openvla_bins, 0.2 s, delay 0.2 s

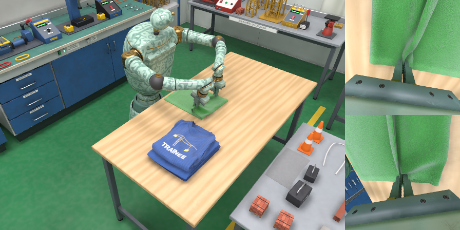R 149 -60 1893, -24 58 78, 74 63 -24, 7. L 299 -145 2020, 0 77 64, -74 -43 52, 5. Base. Camera 2033, -1 -76 -65

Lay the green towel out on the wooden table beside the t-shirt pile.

131 131 129 123 131 124 15 128 128 129 128 128 128 11 128 128 128
